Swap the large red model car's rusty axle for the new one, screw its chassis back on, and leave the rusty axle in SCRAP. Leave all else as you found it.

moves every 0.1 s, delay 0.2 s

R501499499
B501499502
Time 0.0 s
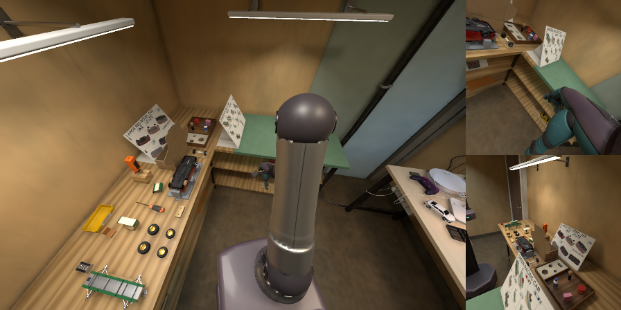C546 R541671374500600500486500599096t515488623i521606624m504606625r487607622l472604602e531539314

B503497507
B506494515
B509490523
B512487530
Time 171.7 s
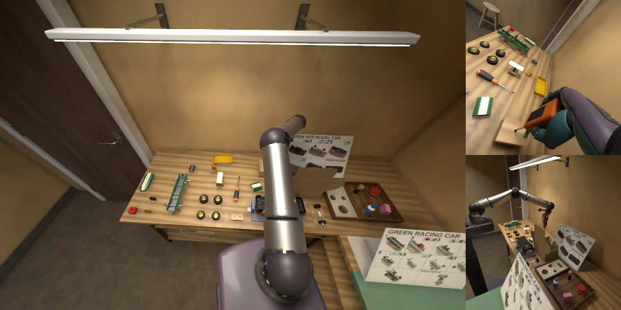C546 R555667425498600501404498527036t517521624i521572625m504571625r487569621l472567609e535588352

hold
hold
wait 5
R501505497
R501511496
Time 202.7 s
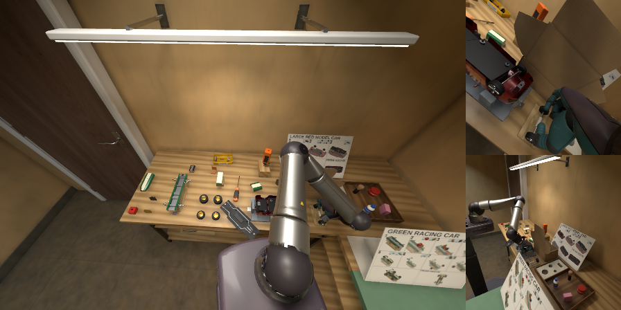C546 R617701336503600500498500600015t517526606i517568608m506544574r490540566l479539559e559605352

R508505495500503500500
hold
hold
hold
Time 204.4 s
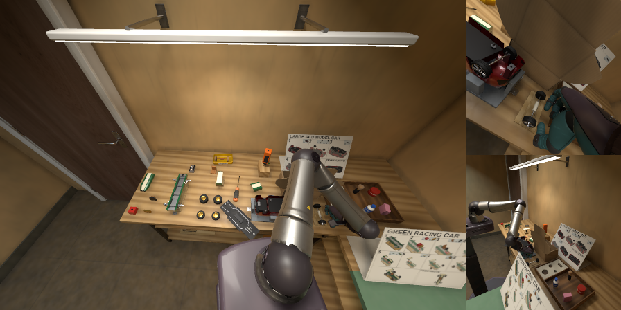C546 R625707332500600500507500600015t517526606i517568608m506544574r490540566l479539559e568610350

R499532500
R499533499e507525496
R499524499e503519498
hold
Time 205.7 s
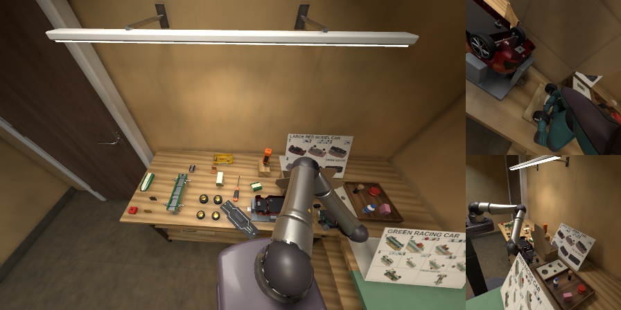C546 R625722333500600500506500600008t517530606i518564608m506544574r490540566l479539559e570620348

Rt500496500i500494500
Ri500494500
Ri501494500
Rt501500500
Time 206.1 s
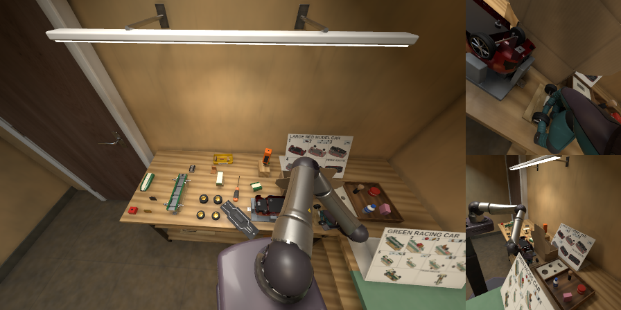C546 R625722333500600500506500600007t517528606i518557608m506544574r490540566l479539559e570620348

Rt501504499i501497498m500500499r500500499
Rt501508498i501496496m500500497r500500497l500500497
Rt500509497i501494495
Rm500500497r500500497
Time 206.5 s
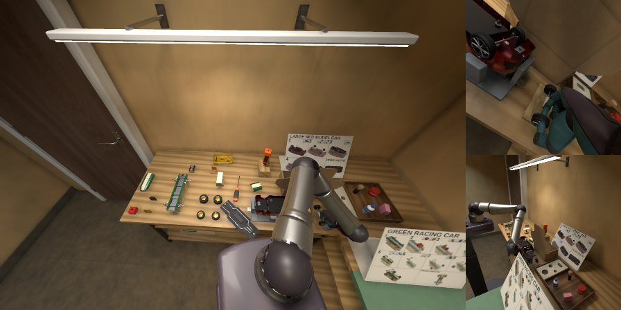C546 R625722333500600500506500600005t518529606i519554608m506544574r490540566l479539559e570620348

Rt500506496i502489494m500500497r500500497l501500498
Rt500506497i502489495m500500497r500500497l501501498
Rm500500497r500500497l501501498
Rm500500497r500500497l500500498
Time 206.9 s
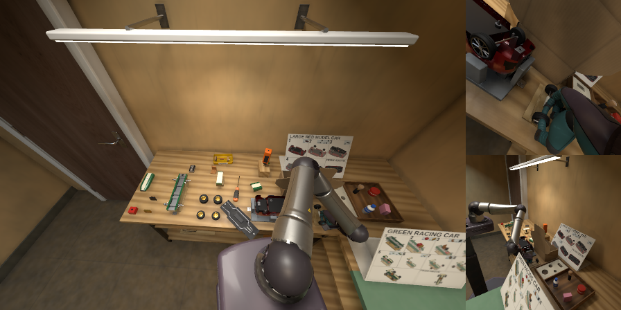C546 R625722333500600500506500600003t518532607i519556609m506544570r490540562l479540556e570620348

hold
Ri502489494m500500497r500501497l500500498
R500499499
R500494499
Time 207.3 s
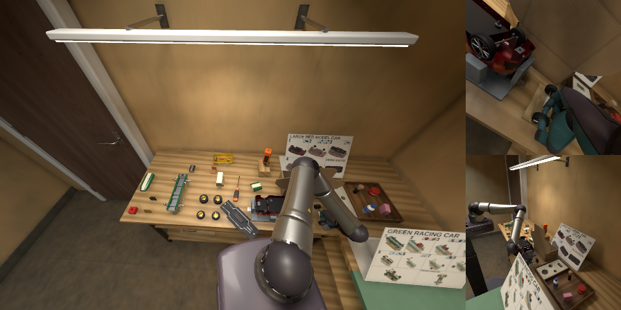C546 R625722333500600500506500600003t518532607i518556609m506544566r491540559l479540554e570620348

R499486499m500501498r499501499l500501499
R496473499
R490462500
R480451501t500505496r500501499l500501499e476465509
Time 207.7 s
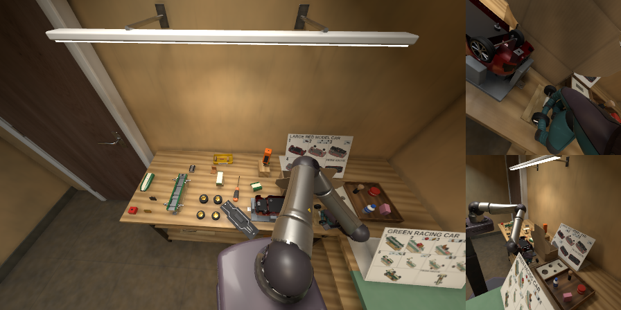C546 R625719333500600500506500600003t518532607i518556610m507544564r490541557l479541552e570619349

R470445502e468460509
R460444503e458458509
R452449504e450458508
R443461504e445463506
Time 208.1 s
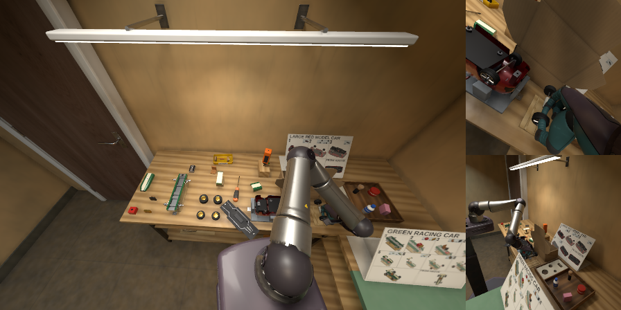C546 R618703333500600500506500600003t518532607i518556610m507545563r490542556l478542551e563608351

R435474505e441469503
R431486505e438475501
R429493505500499501500e437479498
R428498505e436481493
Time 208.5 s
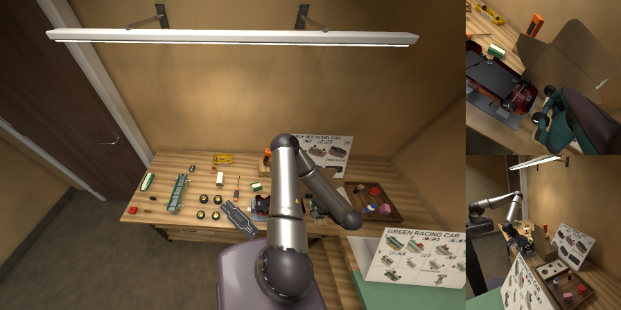C546 R599690336501600500506500600003t518532607i518556610m507545563r490542556l478542551e546595354

R428501505e434483489
R428505505e432485484
R430509505e433487481
R432515505e436493478
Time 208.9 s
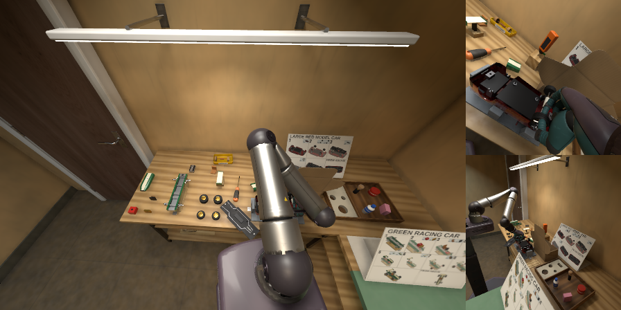C546 R578690338500600500506500600003t518532607i518556610m507545563r490542556l478542551e524588353

R436519505
R448520504
R462518502
R479512501
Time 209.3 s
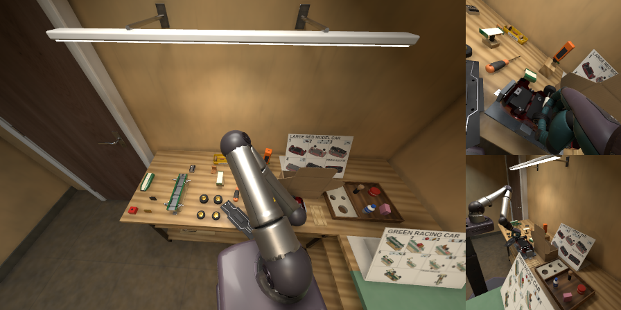C546 R553695341500600500505500600003t518532607i518556610m507545563r490542556l478542551e502585346

hold
R498501500501499500500
hold
hold
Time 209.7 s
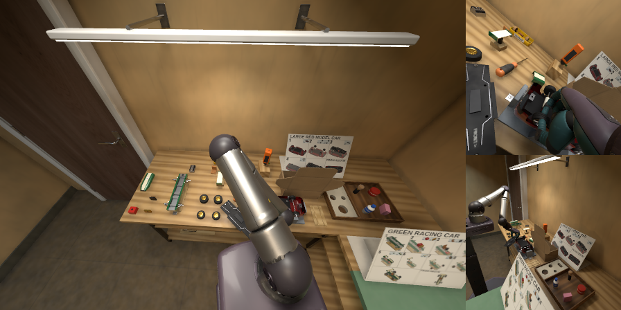C546 R545699341500600500505500600003t518532607i518556610m507545563r490542556l478542551e493585342

Rt499505496i503488492r500501500
hold
hold
hold
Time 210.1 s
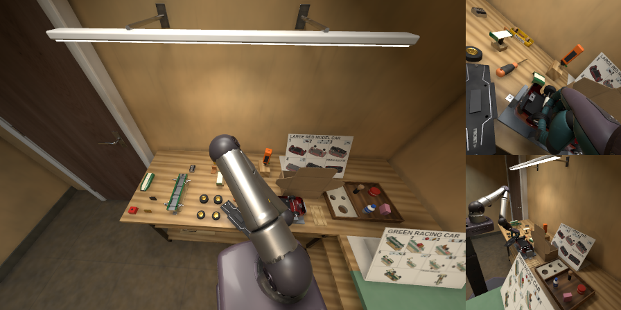C546 R545699341500600500505500600003t518532607i518556610m507545563r490542556l478542551e493586342

hold
R502500499
hold
hold
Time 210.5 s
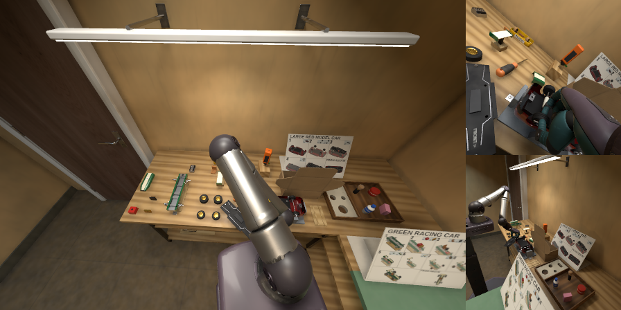C546 R545699341500600500505500600003t517533607i518556610m507545563r490543556l478542551e493586343

hold
R500506502
R500513503500501500500
R500521503e498521507
R500524501e498527508
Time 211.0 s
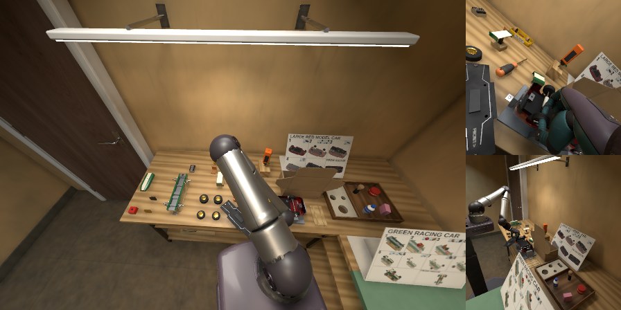C546 R545699341500600500505500600003t517533607i518556610m507545563r490543556l478542551e494586343

R500518499e499521506
Re499512503
R501503499
R501501499
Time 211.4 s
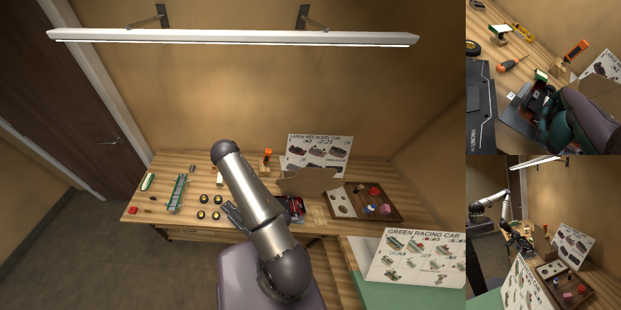C546 R545707342500600500505500600003t517532607i518556610m507545563r490543556l478542551e493594345

hold
hold
R501500499
hold
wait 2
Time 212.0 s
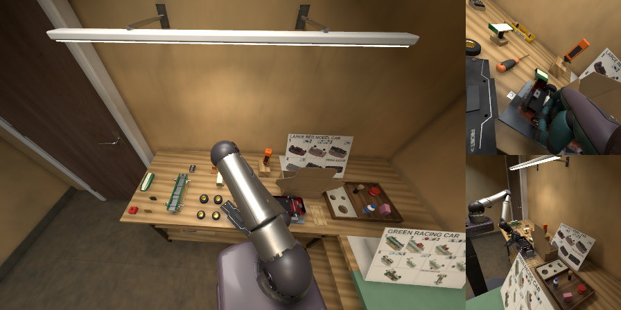C546 R545707342500600500506500600003t518532607i518556609m507545563r490543556l478542551e493595346

hold
R501500499
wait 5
Rt498504497
Rt499504497i502490494
Rt500501499i501496498
Rt500499500i500501500
Rt500496501i499503500
Rt500495501i499505500
Rt499486499i498517498m500499505r500498503l500499501
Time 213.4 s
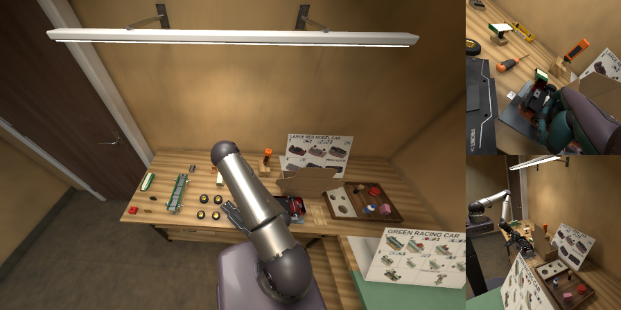C546 R545707342500600500505500600004t518532607i519557609m507545563r490543556l478542551e493595345

Rt499491498i499514498m500500506r500498506l501498505
Rt499495499i499510499m500500506r500499505l500498504
Ri500502500m500500506r500499503l501498506
Rt500502500m500499505r500500502l500499504
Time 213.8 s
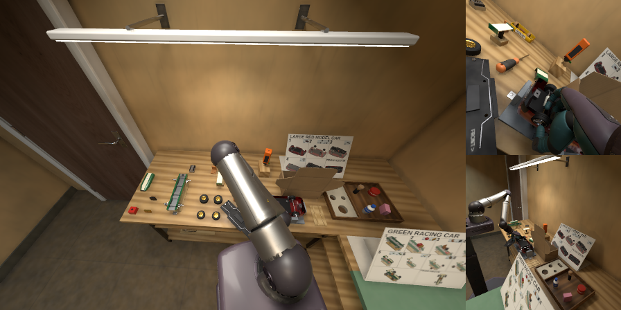C546 R545707342500600500505500600023t517520606i517572608m507544568r490541560l479540554e493595345

R501498499i500499500r500500502l501499504
R501491499m500500502r500500502l500500502
R500482500r500500502
R494475502500505500500r500500502
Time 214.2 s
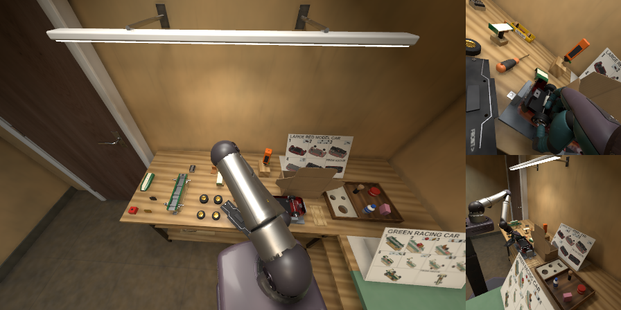C546 R545707342500600500505500600021t517522607i517572608m507543573r490541563l479539559e493595345

R486473506500511500500
R471479508500518500500r500500502e468449453
R459487509500522500500e457455441
R450497504500524500500e449469435
